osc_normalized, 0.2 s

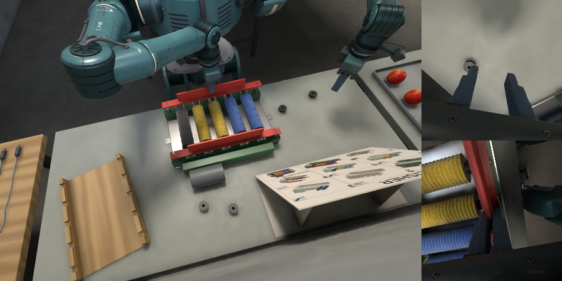R 200 -4 942, 0 0 -100, -100 1 0, 5. L 320 401 966, 0 0 -100, 64 -77 0, 38. Base. Camera 690 -85 1491, -46 5 -89, 23 97 -7

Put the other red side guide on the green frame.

[0.000, 0.001, -0.047, 0.000, 0.000, 0.000, 0.99, 0.000, 0.000, 0.000, 0.000, 0.000, 0.000, 0.31, 0.000, 0.000, 0.000]
